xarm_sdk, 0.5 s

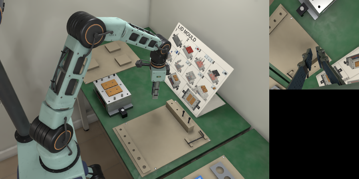R 493 192 133, -1 -1 -100, 28 96 -1, 16. Base. Camera 115 -566 1059, 23 64 -73, 94 -33 1
arm.set_servo_cartesian([493.3, 192.2, 133.2, -179.2, -0.5, 163.5])
arm.set_gripper_position(98)
base.move(0.0, 0.0, 0.0)

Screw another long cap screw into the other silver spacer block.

arm.set_servo_cartesian([582.1, 110.2, 129.1, -179.6, 0.0, 204.2])
base.move(0.0, -0.1, 0.0)
